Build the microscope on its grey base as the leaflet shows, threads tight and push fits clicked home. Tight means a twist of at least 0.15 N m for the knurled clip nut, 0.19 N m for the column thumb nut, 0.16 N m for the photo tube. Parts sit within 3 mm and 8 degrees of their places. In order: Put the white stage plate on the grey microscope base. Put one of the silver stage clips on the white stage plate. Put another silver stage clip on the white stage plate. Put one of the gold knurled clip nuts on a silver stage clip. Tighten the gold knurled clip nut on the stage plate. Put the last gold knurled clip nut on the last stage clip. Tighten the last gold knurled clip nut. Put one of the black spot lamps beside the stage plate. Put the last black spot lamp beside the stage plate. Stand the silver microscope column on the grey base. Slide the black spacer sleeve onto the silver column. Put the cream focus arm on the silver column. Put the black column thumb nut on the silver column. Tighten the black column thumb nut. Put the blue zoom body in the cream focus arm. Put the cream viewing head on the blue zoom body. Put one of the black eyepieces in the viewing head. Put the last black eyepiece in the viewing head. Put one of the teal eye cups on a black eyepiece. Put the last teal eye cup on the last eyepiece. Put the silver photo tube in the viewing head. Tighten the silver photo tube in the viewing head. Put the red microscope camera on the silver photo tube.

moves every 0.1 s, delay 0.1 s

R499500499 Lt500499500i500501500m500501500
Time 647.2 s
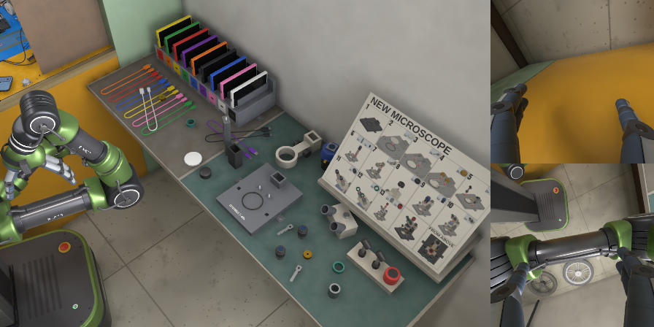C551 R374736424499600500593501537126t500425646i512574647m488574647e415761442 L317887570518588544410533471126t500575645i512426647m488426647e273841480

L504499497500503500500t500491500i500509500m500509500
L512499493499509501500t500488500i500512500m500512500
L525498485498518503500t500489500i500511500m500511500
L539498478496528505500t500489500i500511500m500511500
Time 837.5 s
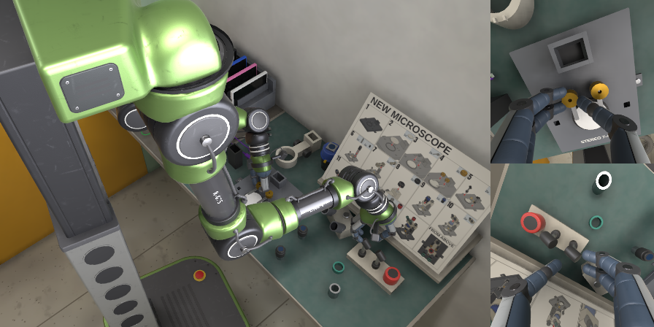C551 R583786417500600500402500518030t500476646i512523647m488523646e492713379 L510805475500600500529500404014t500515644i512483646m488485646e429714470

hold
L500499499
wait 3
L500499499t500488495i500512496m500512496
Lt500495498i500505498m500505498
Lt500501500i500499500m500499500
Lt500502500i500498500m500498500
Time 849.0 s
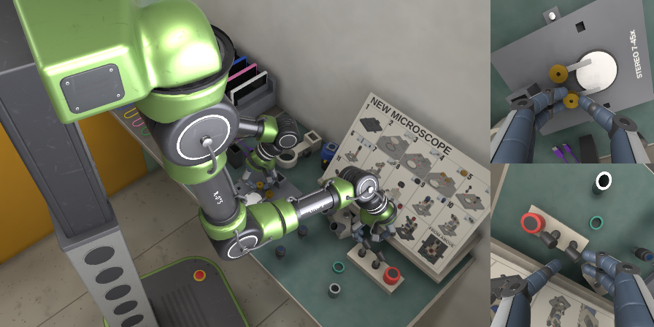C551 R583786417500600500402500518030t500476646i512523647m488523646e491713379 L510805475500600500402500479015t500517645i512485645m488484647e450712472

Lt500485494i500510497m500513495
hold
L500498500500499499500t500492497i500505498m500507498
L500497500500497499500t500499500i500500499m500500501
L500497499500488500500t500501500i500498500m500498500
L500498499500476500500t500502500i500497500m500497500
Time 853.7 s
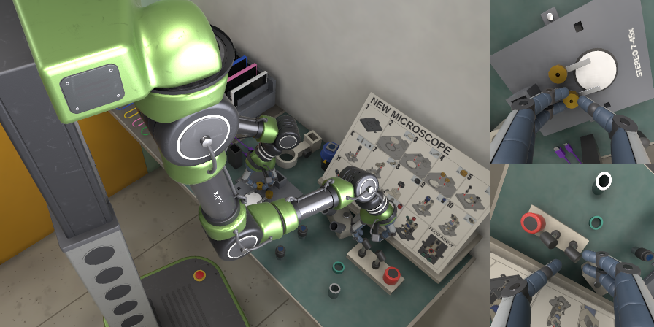C551 R583786417500600500402500518030t500476646i512523647m488523646e491713379 L510805475500600500402500480014t500517644i512487645m488484646e449712471

L500497500500493500500t500500501i500499500m500501500
L500497499500482500500t500501500i500498500m500498500
L500498499500473500500t500502500i500497500m500497500
L499499499500476500500
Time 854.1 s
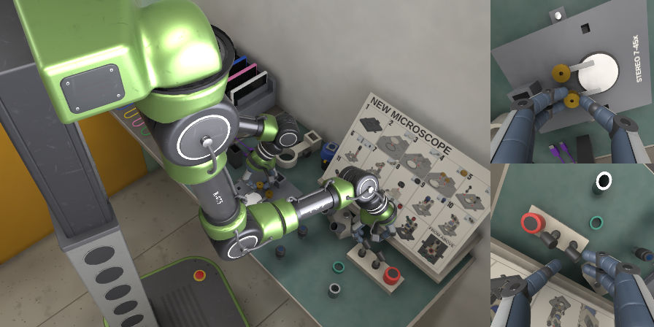C551 R583786417500600500402500518030t500476646i512523647m488523646e491713379 L510804475500600500405500468018t500519645i512485645m488483646e449712472

hold
hold
Li500498500m500499500
Lt500501500i500497501
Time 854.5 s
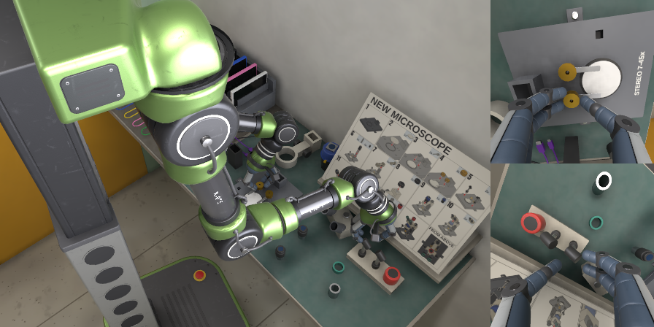C551 R583786417500600500402500518030t500476646i512523647m488523646e491713379 L510804475500600500412500452021t500520645i512482645m488481646e448712472

Lt500502500i500497501m500498500
L499500500500501500500t500496500i500503501m500504500
L499501500500504500500t500496501
L499501500500512499500i500504500
L499501500500523499500t500499500i500501500m500501500
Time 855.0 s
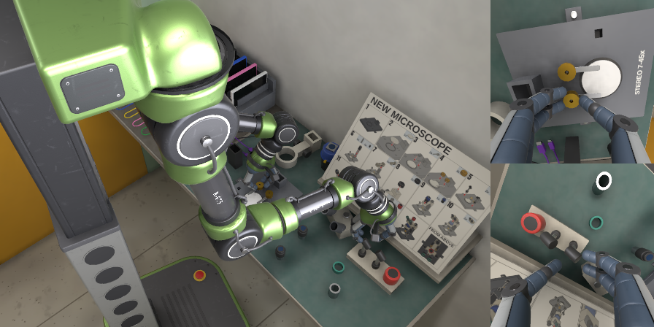C551 R583786417500600500402500518030t500476646i512523647m488523646e491713379 L510805475500600500410500457018t500518646i512484646m488483647e448712472

L499500500500525500500t500493496i500504498m500505498
L499500500500518500500t500487494i500508497m500509497
Lt500484493i500511496m500512496
hold
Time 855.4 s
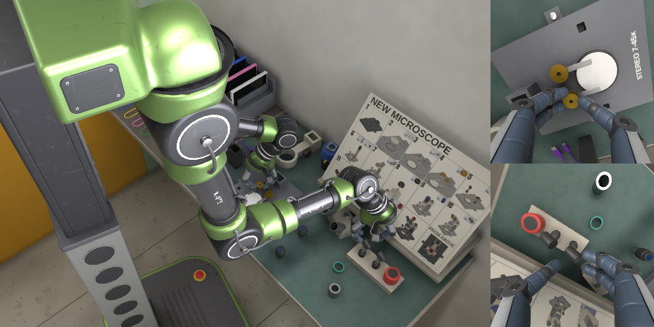C551 R583786417500600500402500518030t500476646i512523647m488523646e491713379 L510805475500600500403500477015t500517644i512486646m488484646e449712472

L500499500m500512496
hold
Lt500489496i500507498m500509497
L500498500500497500500t500496499i500502499m500503499
L500498499500492500500t500501500i500499500m500499500
L500496499500480500500t500502500i500498500m500498500
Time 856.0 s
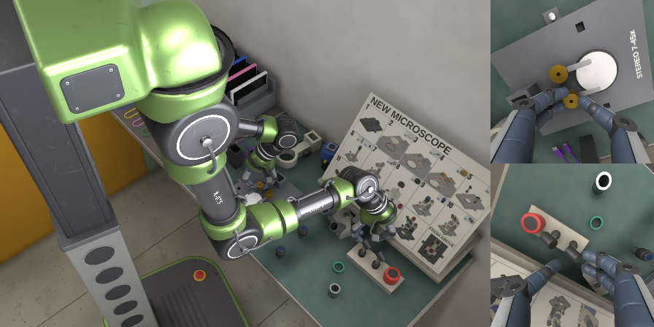C551 R583786417500600500402500518030t500476646i512523647m488523646e491713379 L510805475500600500403500477015t500517645i512486646m488484646e449712472

L500495499500466500500i500498500m500498500
L499495499500453500500i500498500
L499497499500446500500m500499500
L499498499500442500500i500498500
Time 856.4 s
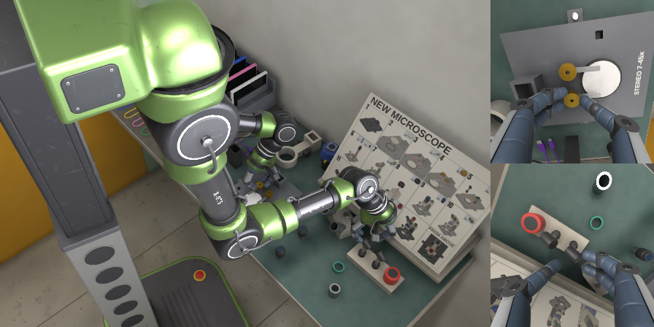C551 R583786417500600500402500518030t500476646i512523647m488523646e491713379 L510804475500600501416501446019t500519645i512484646m488482646e447712472

L499499499500441500500t500501500i500497500m500499500
L500500499500440500500t500502500m500499500
L500501500499440500500i500498500m500499500
L499502500499440499500t500501501i500498501
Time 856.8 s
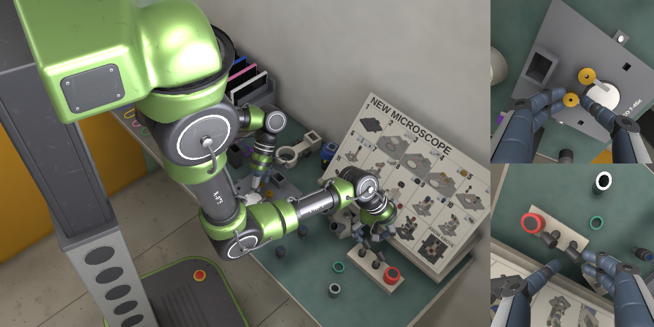C551 R583786417500600500402500518030t500476646i512523647m488523646e491713379 L511803475500600501470501405022t500520645i512482646m488481646e439714472

L499503500500443499500
L499504499500460499500
L499504499500479500500
hold
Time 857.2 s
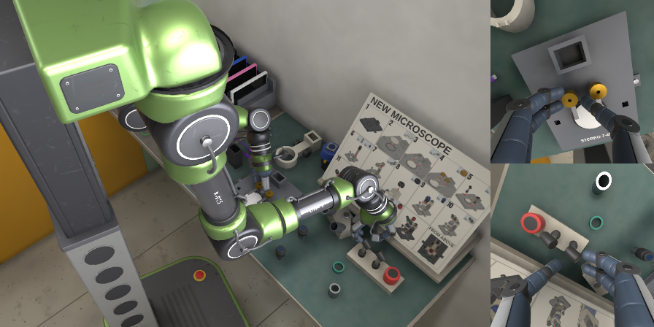C551 R583786417500600500402500518030t500476646i512523647m488523646e491713379 L511804475499600500534501406024t500521646i512480647m488480646e429714470

Lt500501500
L500501500
L500501500500500499500
Lt500502500
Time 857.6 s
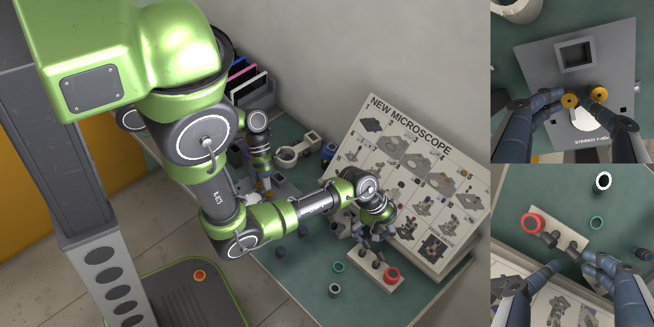C551 R583786417500600500402500518030t500476646i512523647m488523646e492713379 L511805475499600500540500408023t500520645i512480647m488480646e428714470

hold
Lt500503500
Lt500497501i500505500m500505500
Lt500497501
Lt500496501i500505500m500499500
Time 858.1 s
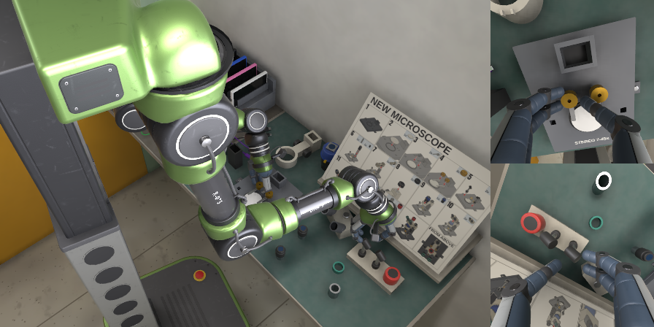C551 R583786417500600500402500518030t500476646i512523647m488523646e492713379 L511805475500600500540500408022t500520645i512480647m488480646e428714470

Lt500499500i500502500m500501500
Lt500494497i500506498m500506498
Lt500486493i500512495m500513496
Lt500479489i500519492m500520493
Lt500479489i500519492m500520492
L500499499500503500500i500519492m500520492
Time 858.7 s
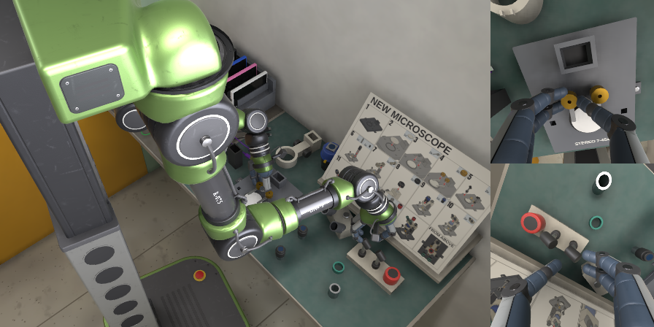C551 R583786417500600500402500518030t500476646i512523647m488523646e492713379 L511805475500600500540500408013t500514644i512485646m488483646e428714470

L500498499500508500500
L499498499500515500500t500480490
L499499499500521500500
L499499499500525500500
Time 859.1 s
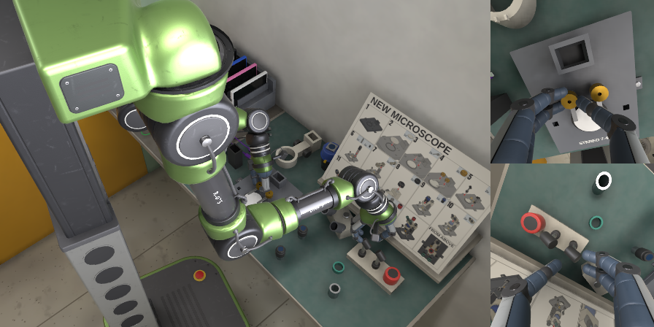C551 R583786417500600500402500518030t500476646i512523647m488523646e492713379 L511805475500600501530501405013t500514644i512485646m488483646e429714470

L500498500500527500500
L500498500499523500500
L500498500499515500500
hold
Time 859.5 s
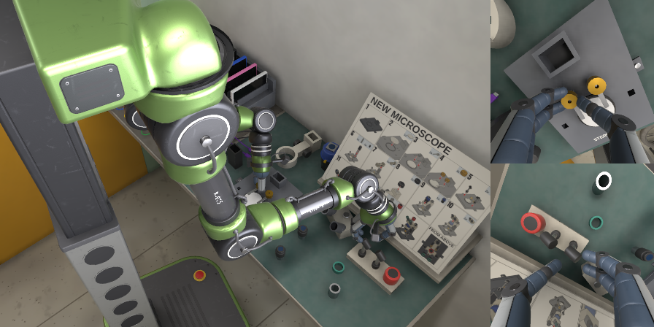C551 R583786417500600500402500518030t500476646i512523647m488523646e492713379 L510805475499600500503500400013t500514644i512484646m488484646e434714471

hold
hold
R499507499t500499500i500501500m500502500 L501499499500501500500t500484493i500515494m500514494
R499515499 L500499498500500500500t500495498i500505498m500505498
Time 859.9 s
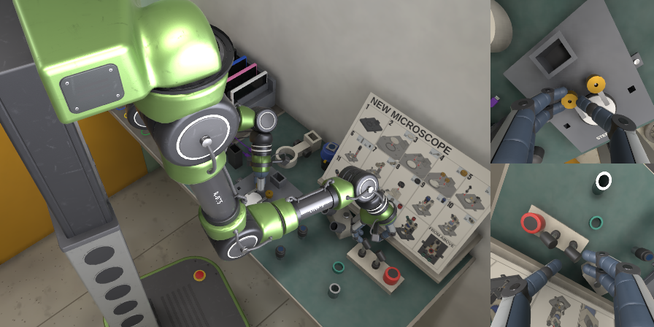C551 R583786417500600500402500518030t500476646i512523647m488523646e491713379 L510805475499600500500500400013t500514644i512484646m488484646e435714471

R499523499t500499500 Lt500501500i500499500m500499500
R500528499501499500500 L500498498t500502500i500498500m500498500
R500531499 L501496499t500503500i500498500m500497500
R500532499 L501493499t500504500i500497500m500496500
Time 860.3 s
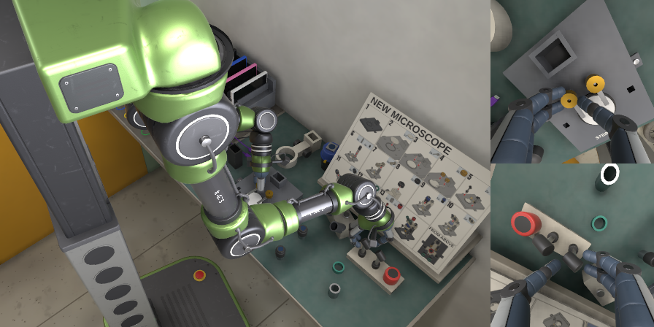C551 R583795416500600500402500518033t500475646i512524647m488525646e494712380 L510805474499600500500500400019t500516644i512481647m488480647e435714471

R499530500 L500489499t500506501i500496500m500496500
R499526500 L499486499t500506501
R499519500 L498487500
R498513500 L499489500
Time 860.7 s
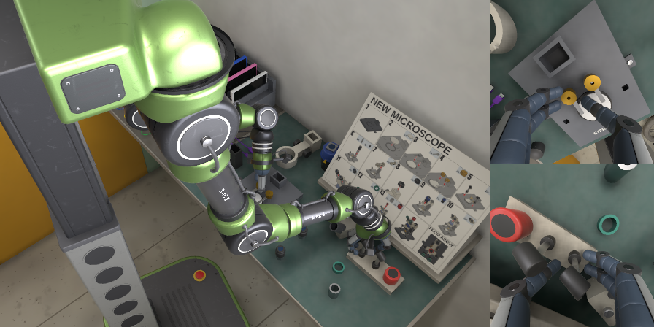C551 R583805416500600500402500517033t500475646i512524647m488525646e497712382 L511801474499600500500500400029t500523645i512477647m488476647e433714471

R499506500
Lt500501501
hold
hold
Rt500509500i500491500m500492500
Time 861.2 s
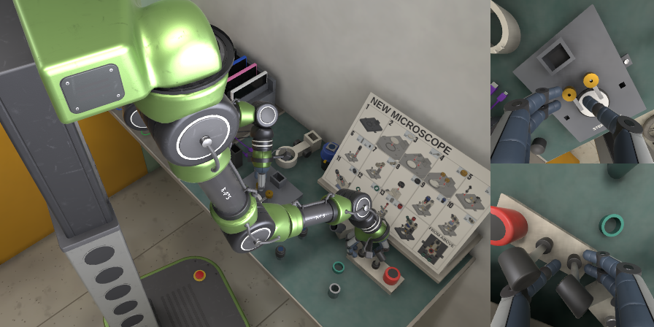C551 R583807416500600501402500517033t500475646i512524647m488525646e498711382 L511800474499600500500500400031t500524646i512477647m488476647e433714471

Rt500511500i500489500m500489500
Rt500502499i500498499m500499500
Rt500508497i500493497m500494498
Rt500515494i500488496m500489496
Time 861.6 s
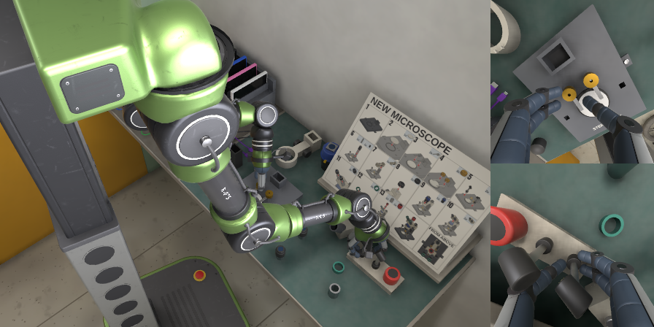C551 R583807416500600501402500517017t500483645i512517646m488518646e498711382 L511800474499600500500500400031t500524646i512477647m488476647e433714471

Rt500520492i500484495m500484495
Rt500514494i500488496m500488496
Ri500488496
Rm500488496
Rt500514494i500487495
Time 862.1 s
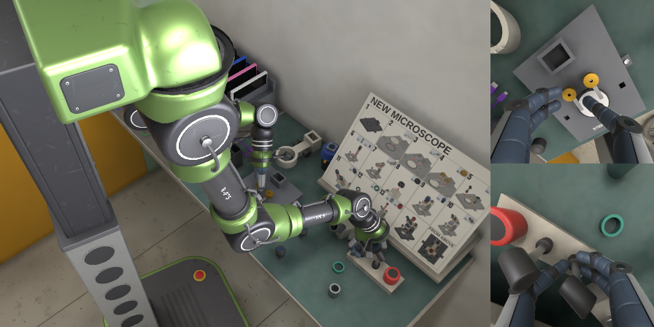C551 R583807416500600501402500517011t500487644i512514646m488516646e498711382 L511800474499600500500500400031t500524646i512477647m488476647e433714471

hold
Rm500487495
Rt500515494i500486495
hold
L498498500501499500500t500502500i500498500m500498500
R499496500 L494492504502494500500
R499492500 L489485510502487500500
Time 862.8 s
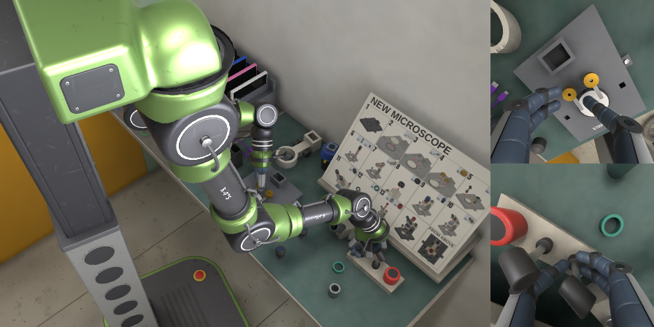C551 R583807416500600501402500517011t500487644i512514646m488515646e498711382 L510799474499600501501501400032t500525646i512476647m488475647e433714471

R495483502500499499500 L481473519504475500500
R488475505500497498500 L474462527505465500500
R473466508500494497500 L468454534505457500500
R456461509501493497500 L465450539504452500500
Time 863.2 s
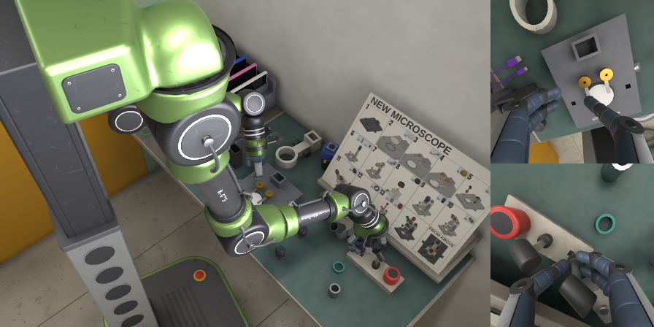C551 R581801417501600500401501515011t500487644i512514646m488515646e495712381 L504790481498600504531505405035t500526646i512475647m488474647e423714468

R442465515501494497500 L464450542501449501500
R435473521502497497500 L465451545499448502500
R434483530503500498500 L467455547495447502500
R435491537503501499500 L471461549492447503500
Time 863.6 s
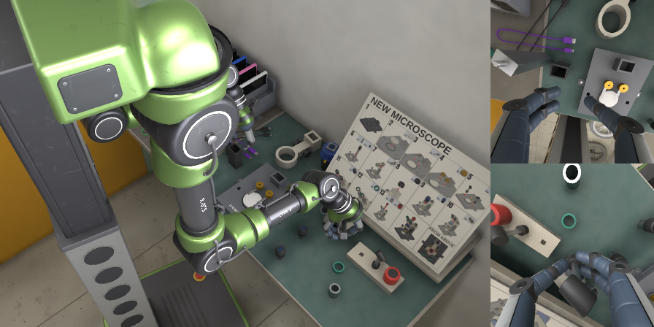C551 R562790423505600502401505510011t500487644i512514646m488515646e478714372 L492773496494600502579506438035t500526646i512475647m488474647e410712459

R437497542503502500500 L476473550489448503500
R437500545503502501500 L482485548486451502500
R438502546503502502500 L488497540486459501500
R438503548503502502500 L493505530488468500500
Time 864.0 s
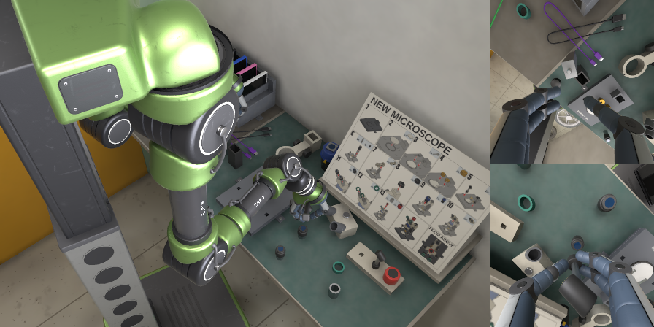C551 R538788439506600505401505512011t500487644i512514646m488515646e475714366 L484764513497598482600503499035t500526646i512475647m488474647e416712454

R439505549502502503500 L496508517492478500500
R439506549501502503500 L498506509495486500500
R440507549500502503500 L499503503
R440509549499503503500
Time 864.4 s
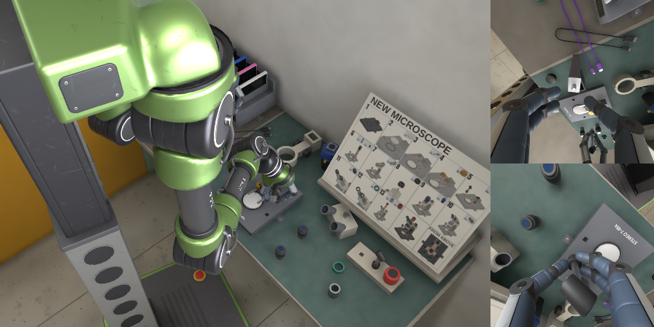C551 R520790454504600507401503514011t500487644i512514646m488515646e477714370 L483766518501597474598504519035t500526646i512475647m488474647e419713456

R442514548497503503500i500486494
R446519546496503503500
R457522538496503503500
R469522528497503503500
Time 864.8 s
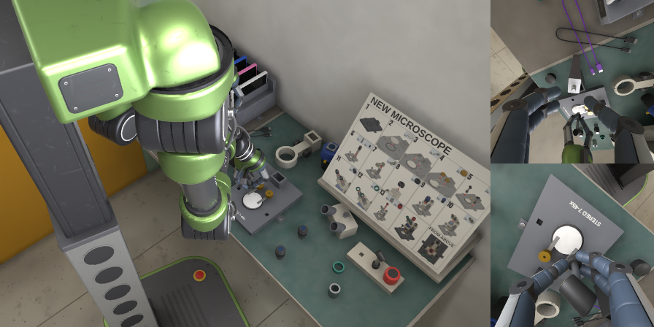C551 R501795470502600503402501517011t500487644i512514646m488515646e479713387 L483767518501596474598504520035t500526646i512475647m488474647e419713456

R481517516498502502500
R490512507
R495506502
hold
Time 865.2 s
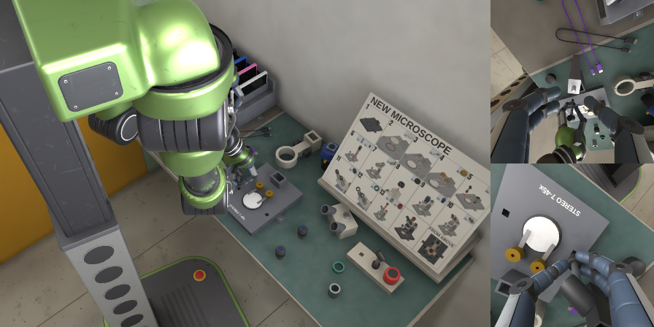C551 R494801475500600500402500519011t500487644i512514646m488515646e478710400 L483767518502596474598504520035t500526646i512475647m488474647e419713456

hold
hold
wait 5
R500499498
hold
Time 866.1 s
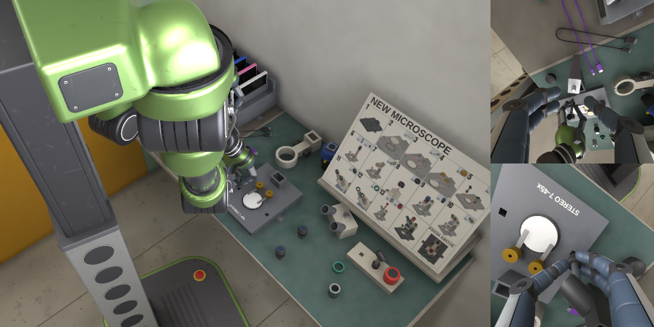C551 R494802476500600501402500519011t500487644i512514646m488515646e478710400 L483767518502596474598504520035t500526646i512475647m488474647e419713456

hold
hold
R499500498500501501500
R500501497500504502500t500514494i500485493
R500502496500506504500
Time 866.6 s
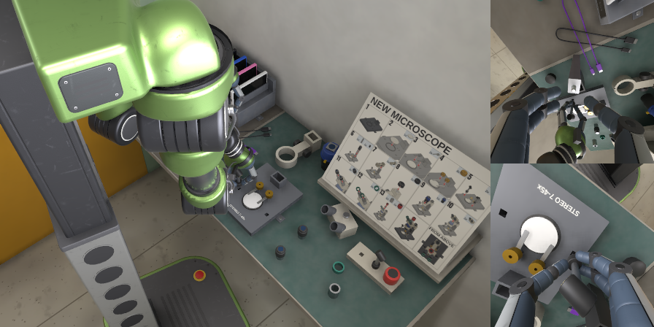C551 R494802475499600500402499520011t500487644i512514646m488515646e478710400 L483767518502596474598504520035t500526646i512475647m488474647e419713456

R500502496500505504500
R500503497
R500503498
hold
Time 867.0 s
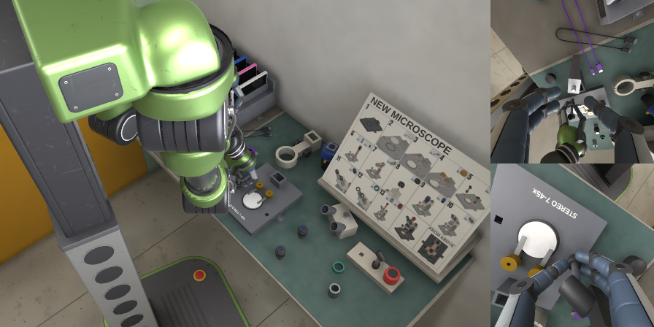C551 R494803474495600500403495525011t500486644i512513646m488515646e478710400 L483767518502596474598504520035t500526646i512475647m488474647e419713456

R499502499
R499502499
R500504499
R500505499
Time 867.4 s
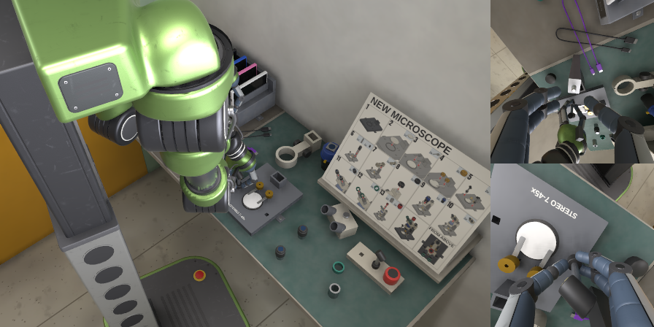C551 R494804475495600500403495525010t500486644i512513646m488515646e478709401 L483767518502596474598504520035t500526646i512475647m488474647e419713456

R500507498
R499499498
hold
hold
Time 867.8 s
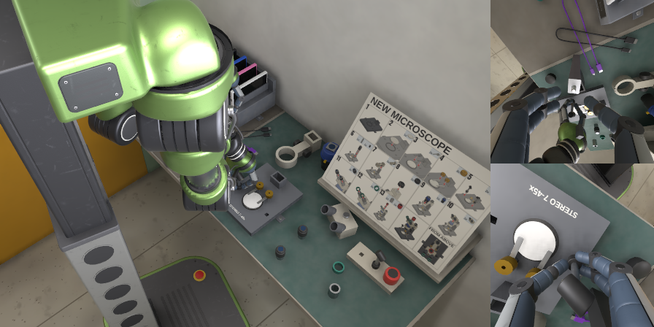C551 R494805475495600500403495525011t500486644i512513645m488515646e478709402 L483767518502596474598504520035t500526646i512475647m488474647e419713456

hold
hold
R500499499
hold
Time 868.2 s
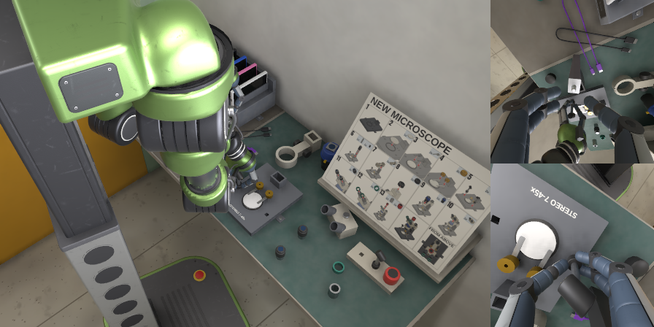C551 R494804475495600500403495525011t500486644i512513645m488515646e478709401 L483767518502597474598504520035t500526646i512475647m488474647e419713456

R501501499500501499500
R501502499
R501504499
R501506499499500500500
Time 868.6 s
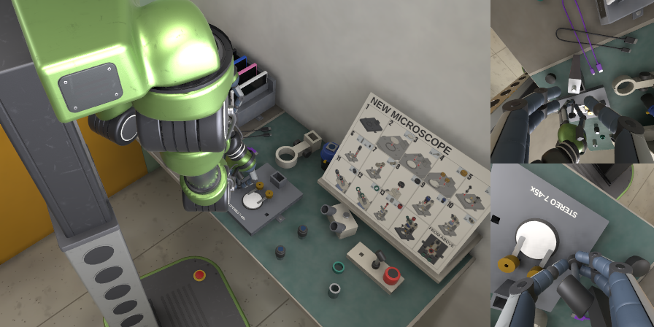C551 R494804475496600501403496526011t500486644i512513645m488515646e478709402 L483767518502596474598504520035t500526646i512475647m488474647e419713456

R501506499
hold
hold
hold
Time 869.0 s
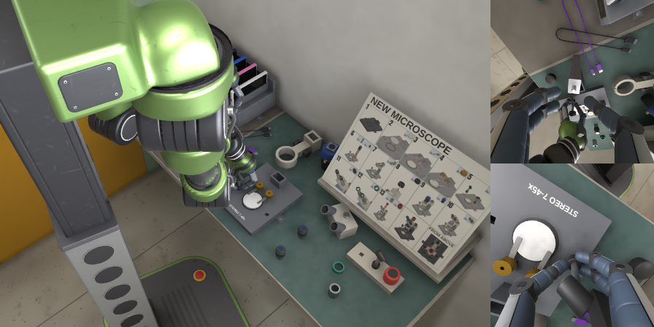C551 R494806475496600500403496526011t500486644i512513645m488515646e478708404 L483767518502596474598504520035t500526646i512475647m488474647e419713456

R500499498t500513495i500487495m500488496
Rt500506498i500494498m500495498
R500498499t500499500i500501500m500501500
R500497499t500498500i500502500m500502500
R500493499t500497500i500502500m500502500
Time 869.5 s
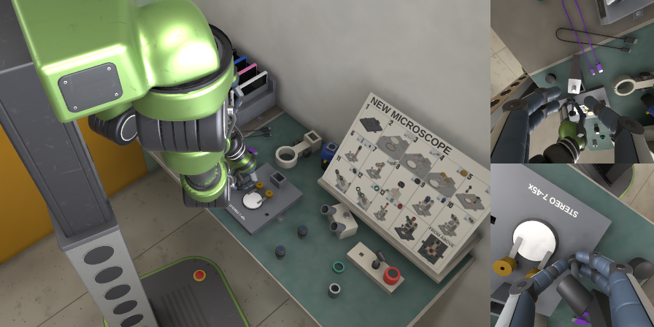C551 R494806475496600500403496526013t500485644i512514646m488516646e478708404 L483767518502596474598504520035t500526646i512475647m488474647e419713456

R499487499t500497500i500503500m500503500
R499480499t500494500i500506500m500505500
R499475499i500506500
R500472499t500495501
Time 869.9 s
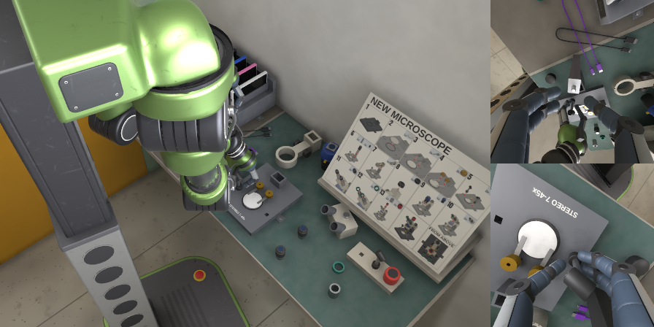C551 R494802475496600500403496526020t500481645i512518646m488520646e478709401 L483767518502596474598504520035t500526646i512475647m488474647e419713456

R500470499i500503501
R500464499m500501501
R502459497
R515457488501500501500
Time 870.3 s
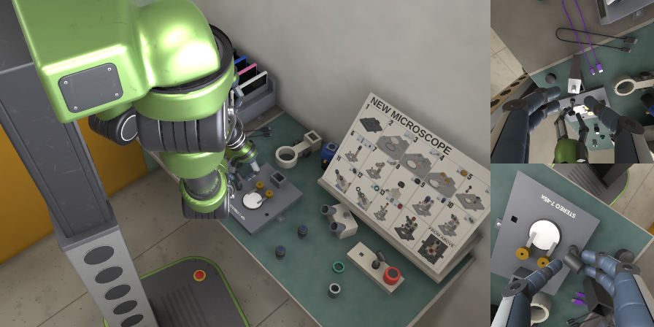C551 R495792475496600500403496526029t500477645i512523647m488523646e478711397 L483767518502596474598504520035t500526646i512475647m488474647e419713456

R532459478502500501500
R547469466502499501500
R557480460502498500500
R561490456501498499500
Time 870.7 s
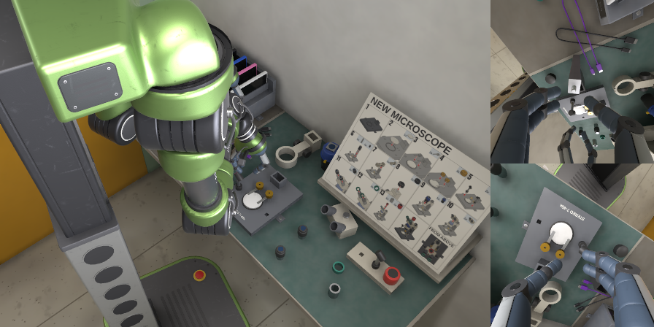C551 R506778468494600502403494525030t500476646i512523647m488523647e480713384 L483767518502596474598504520035t500526646i512475647m488474647e419713456

R562495455500499498500
R561498455500499497500
R561499455499499497500
R562500455499498497500
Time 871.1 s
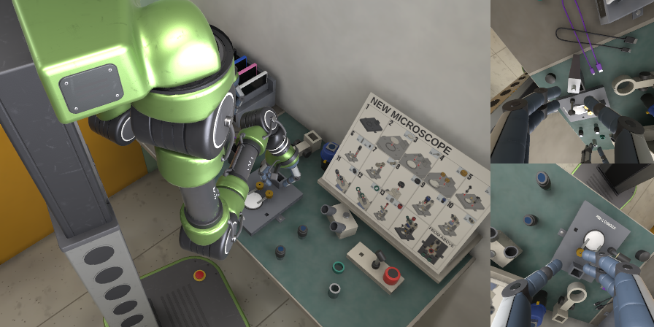C551 R525776455495600502403495524030t500476646i512523647m488523647e480714377 L483767518502596474598504520035t500526646i512475647m488474647e419713456

R562500455499498497500
R562501455499499496500
R562501455499499496500
R562501455
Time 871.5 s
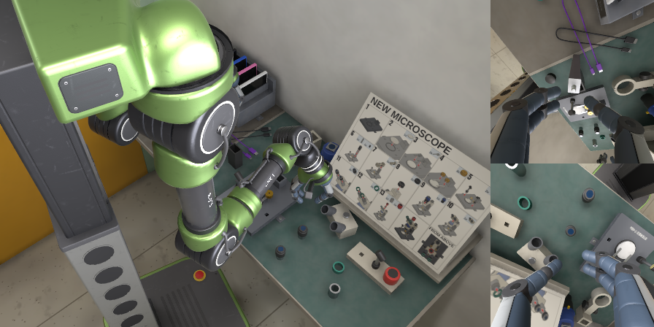C551 R546776440497600501402497522030t500476646i512523647m488523647e479714373 L483767518502596474598504520035t500526646i512475647m488474647e419713456

R563502455499499497500
R562503455499499497500
R562504456499498497500
R560508456
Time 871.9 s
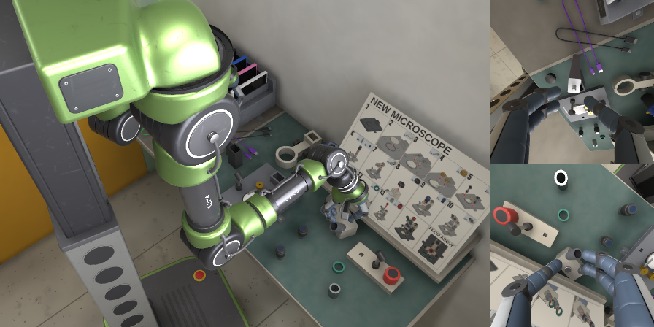C551 R567777425500600501402500521030t500476646i512523647m488523647e483714375 L483767518502597474598504520035t500526646i512475647m488474647e419713456

R557512458499499498500
R545517465499499499500
R531520475499499500500
R517518485
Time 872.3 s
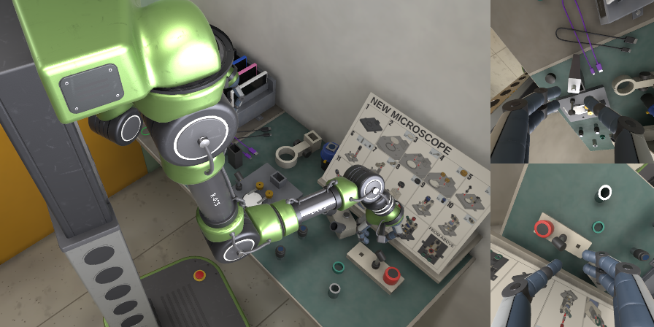C551 R587780411501600500402501519030t500476646i512523647m488523647e491713378 L483767518502597474598504520035t500526646i512475647m488474647e419713456

R508513492500500501500
hold
hold
hold
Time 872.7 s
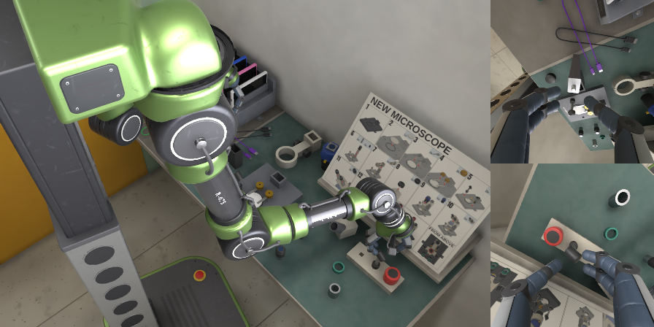C551 R591786407500600500402500519030t500476646i512523647m488523647e496712378 L483767518502597474598504520035t500526646i512475647m488474647e419713456

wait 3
R500499501
hold
hold
R499500500
